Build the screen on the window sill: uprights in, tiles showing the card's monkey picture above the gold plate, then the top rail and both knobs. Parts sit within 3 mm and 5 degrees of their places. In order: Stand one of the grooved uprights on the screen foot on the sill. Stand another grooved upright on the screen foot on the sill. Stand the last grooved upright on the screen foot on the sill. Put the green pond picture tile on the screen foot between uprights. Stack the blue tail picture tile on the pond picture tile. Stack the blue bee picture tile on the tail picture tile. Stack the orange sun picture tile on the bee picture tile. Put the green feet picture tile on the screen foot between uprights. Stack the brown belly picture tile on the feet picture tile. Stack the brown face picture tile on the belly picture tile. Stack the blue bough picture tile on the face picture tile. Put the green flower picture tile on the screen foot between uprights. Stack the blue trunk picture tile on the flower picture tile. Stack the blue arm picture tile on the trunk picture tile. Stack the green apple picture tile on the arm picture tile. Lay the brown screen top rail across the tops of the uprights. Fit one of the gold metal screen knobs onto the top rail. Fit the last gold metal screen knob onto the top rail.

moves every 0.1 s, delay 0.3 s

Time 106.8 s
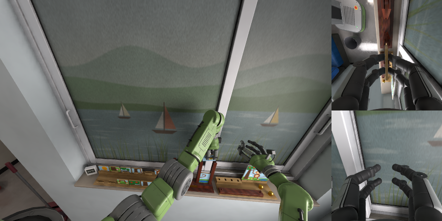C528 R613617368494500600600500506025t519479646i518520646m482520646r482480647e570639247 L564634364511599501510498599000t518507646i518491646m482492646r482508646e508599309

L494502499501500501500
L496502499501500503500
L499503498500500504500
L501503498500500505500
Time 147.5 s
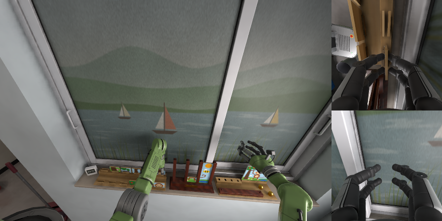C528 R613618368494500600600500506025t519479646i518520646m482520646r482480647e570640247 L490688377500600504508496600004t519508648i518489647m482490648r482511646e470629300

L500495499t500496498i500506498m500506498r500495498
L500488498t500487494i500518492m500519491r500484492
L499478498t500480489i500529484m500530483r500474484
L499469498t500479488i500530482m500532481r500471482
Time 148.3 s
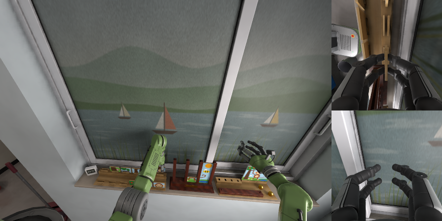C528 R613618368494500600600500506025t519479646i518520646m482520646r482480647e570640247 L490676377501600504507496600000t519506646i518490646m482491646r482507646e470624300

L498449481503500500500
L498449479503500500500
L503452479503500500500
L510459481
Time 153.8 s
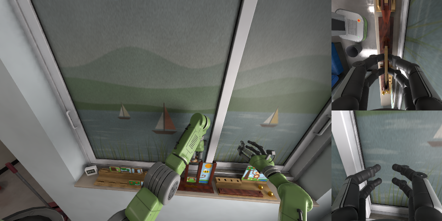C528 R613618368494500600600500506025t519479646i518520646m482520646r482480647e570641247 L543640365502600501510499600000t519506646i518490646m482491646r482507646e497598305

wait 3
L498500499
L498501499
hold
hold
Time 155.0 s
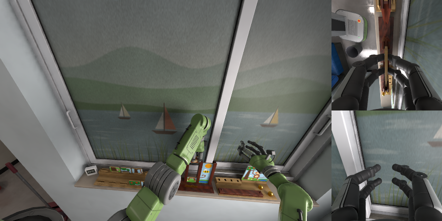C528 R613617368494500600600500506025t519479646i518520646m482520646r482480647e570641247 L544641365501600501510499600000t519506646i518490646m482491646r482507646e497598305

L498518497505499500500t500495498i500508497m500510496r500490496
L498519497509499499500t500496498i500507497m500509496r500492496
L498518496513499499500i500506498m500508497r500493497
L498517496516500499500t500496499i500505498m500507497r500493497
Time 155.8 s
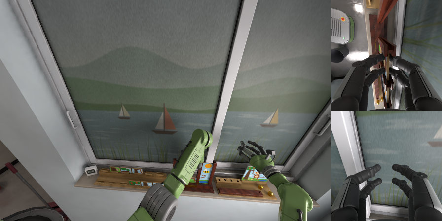C528 R613617368494500600600500506025t519479646i518520646m482520646r482480647e570641248 L544655365502595530508470595003t519508647i518490646m482491646r482509646e494619293

L498520498515500499500m500504499
L498524498512500499500i500503499
L498528499507500499500
L499530499503500500500i500502499
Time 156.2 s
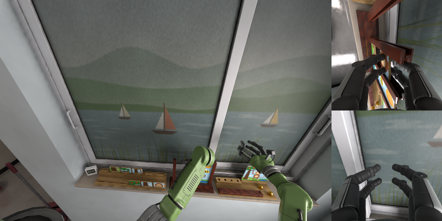C528 R613617368494500600600500506025t519479646i518520646m482520646r482480647e570641248 L544663365504586550507450586004t519510648i518490646m482491645r482511647e489632283

L499527500i500502500m500503499
L499522500501500500500
L498514500
L498508500
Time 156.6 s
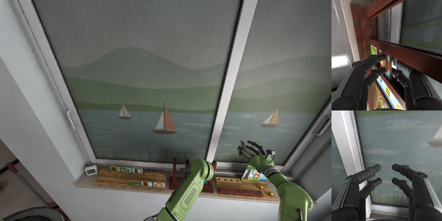C528 R613617368494500600600500506025t519479646i518520646m482520646r482480647e570641248 L544673365504584554507446584005t519510648i518490646m482491646r482511647e486638280

hold
hold
hold
hold
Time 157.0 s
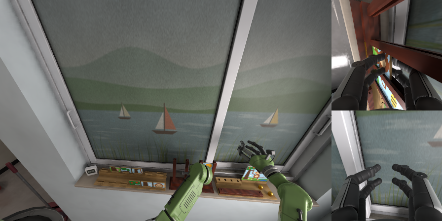C528 R613617368494500600600500506025t519479646i518520646m482520646r482480647e570641248 L544677365504584554507446584005t519510648i518489646m482490646r482511647e486639279

Lt500497499i500501500m500502500r500496499
L498499499t500499500i500501500m500501500r500499500
L498496499t500501500i500499500m500499500r500501500
L499491498t500502500i500498500m500498500r500502500
L498485493t500502499i500497500m500497500r500502499
L497482485t500503500i500497500m500497500r500503500
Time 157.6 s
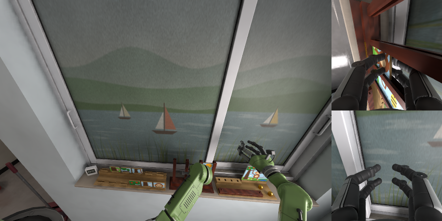C528 R613618368494500600600500506025t519479646i518520646m482520646r482480647e570641248 L544677364504584554507446584006t519511648i518489646m482490646r482511647e485639279

L495482477t500509499i500491500m500491500r500508499
L492484471t500512498i500489500m500488501r500511499
L484489473t500509498i500492500m500491500r500509499
L475494480498500500500t500503499m500495500r500504500
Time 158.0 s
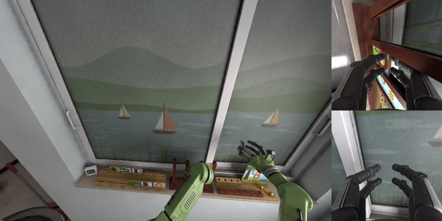C528 R613618368494500600600500506025t519479646i518520646m482520646r482480647e570641247 L543671360504584554507445584014t519515648i518486646m482487646r482516647e484639275

L462500491m500499500
L453504499497499501500
L446507503497499501500
L445506505496500500500
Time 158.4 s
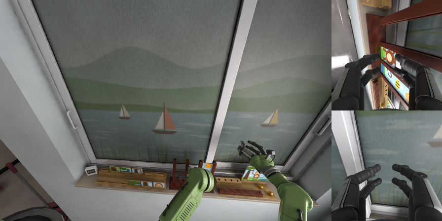C528 R613617368494500600600500506025t519479646i518520646m482520646r482480647e570641248 L533668351505584553507447584032t519524646i518477646m482477646r482524646e476641270

L447507505496500501500
L451508505495499501500
L461510504492499501500
L470511504489500501500
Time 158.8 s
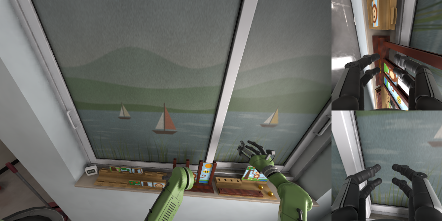C528 R613617368494500600600500506025t519479646i518520646m482520646r482480647e570641248 L511671353504587549507451587031t519524646i518477646m482477646r482524646e466643264

L482513505486500502500
L490515505483499502500
L494515505482499502500
L494515504482500502500
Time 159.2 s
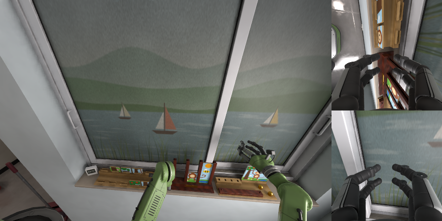C528 R613617368494500600600500506025t519479646i518520646m482520646r482480647e571641248 L499676355503594535507465593031t519524646i518477646m482477646r482524646e464642267

L491515505485500501500
L487516507489500501500
L484515509493500501500
L484513509
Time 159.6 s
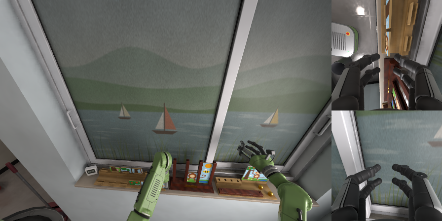C528 R613618368494500600600500506025t519479646i518520646m482520646r482480647e570641248 L496683356501599510507490599031t519524646i518477646m482477646r482524646e467637279

L487509507
L491505504
L496502501500500500500
hold
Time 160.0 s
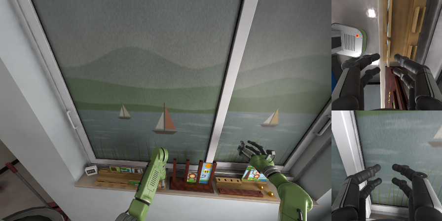C528 R613617368494500600600500506025t519479646i518520646m482520646r482480647e570641248 L490689360500600504507496600031t519524646i518477646m482477646r482524646e467637284

hold
L499499499
hold
hold
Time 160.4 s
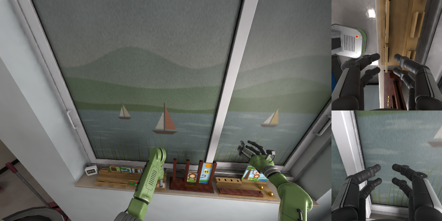C528 R613617368494500600600500506025t519479646i518520646m482520646r482480647e570641248 L489689360500600503507497600031t519524646i518477646m482477646r482524646e466637285

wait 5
L500500500
hold
hold
L500499499
hold
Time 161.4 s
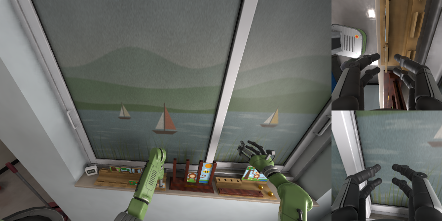C528 R613617368494500600600500506025t519479646i518520646m482520646r482480647e570641248 L489689360500600504507496600031t519524646i518477646m482477646r482524646e467637285

Lt500498500i500502500m500502500r500498500
L499502499t500496500i500505500m500504500r500496500
L499506499t500496500m500504500r500496500
L499511499t500496500i500505500m500504500r500496500
L499515498t500496500i500505500m500504500r500496500
L499513499t500496500i500505500m500504500r500496500
L499509499t500496500i500505500m500504500r500496500
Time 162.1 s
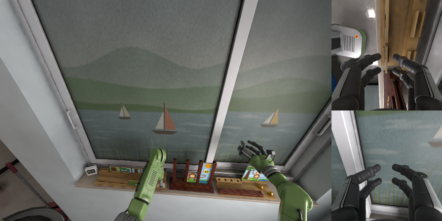C528 R613617368494500600600500506025t519479646i518520646m482520646r482480647e570641248 L489691360500600504508496600023t519520646i518481646m482480646r482520646e466638285

L499504499t500496500i500505500m500504500r500496500
Lt500496500i500505500m500504500r500496500
Lt500496500i500505500m500504500r500496500
Lt500496500i500505500m500504500r500496500
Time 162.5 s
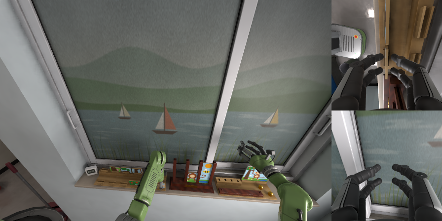C528 R613617368494500600600500506025t519479646i518520646m482520646r482480647e570641248 L489696360500600503507497600013t519515646i518486647m482485646r482516646e466639284

Lt500496500i500505500m500504500r500496500
Lt500501500i500501500m500504500r500496500
Li500500499m500504500r500495500
L500499499t500499500i500503499m500501500r500499500
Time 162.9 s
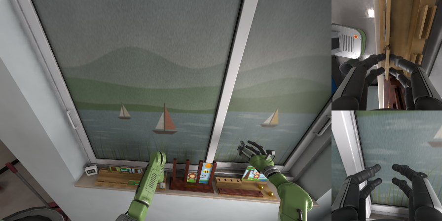C528 R613617368494500600600500506025t519479646i518520646m482520646r482480647e570641248 L489696360500600504507496600004t519510647i518491647m482490646r482511646e466640284

L500495499t500490496i500515493m500512494r500487494
L499490499t500482492i500526486m500523487r500476487
L499480499t500477488i500533480m500531481r500469481
L499471499m500529482
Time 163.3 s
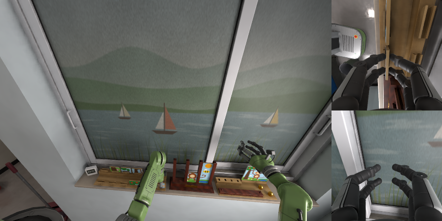C528 R613617368494500600600500506025t519479646i518520646m482520646r482480647e570641248 L489695360500600504507496600002t519510646i518492647m482492646r482509647e466639284

L500462499
L500456500500500500500r500471482e502479505
L500452501501500500500e502475506
L499449502502500500500
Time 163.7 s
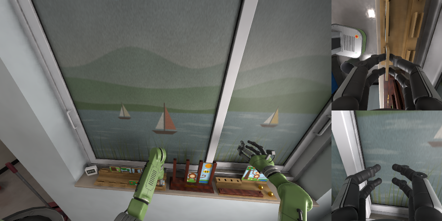C528 R613617368494500600600500506025t519479646i518520646m482520646r482480647e570641248 L489685360500600504507496600000t519509646i518493646m482493646r482508646e467636285

L499448502502500500500
L500447503502500499500
L501447504503500499500
L502448503503500500500
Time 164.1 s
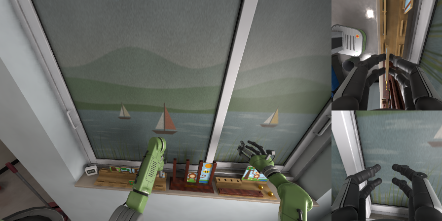C528 R613617368494500600600500506025t519479646i518520646m482520646r482480647e570641248 L489664361500600507507493599000t519509646i518493646m482493646r482508646e467625286

L508455502502500500500
L517463501501500499500
L529475499499500498500
L539484498498500497500
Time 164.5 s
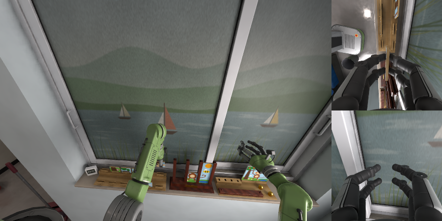C528 R613617368494500600600500506025t519479646i518520646m482520646r482480647e570641248 L492641363501599511507489599000t519509646i518493646m482493646r482508646e469613289

L547492496497501497500
L551496496497501497500e523489512
L552497495497500496500e523486511
L552497495497500496500e523485511
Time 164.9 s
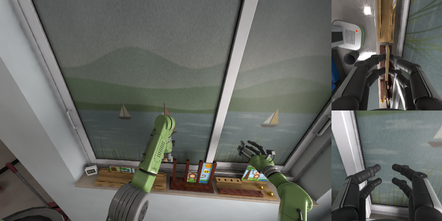C528 R613617368495500600600500505025t519479646i518520646m482520646r482480647e570641248 L506635363504600508507491599000t519509646i518493646m482493646r482508646e475606294

L550498496497500496500e525489512
L547498497498500497500
L540499498499500497500
L531499499
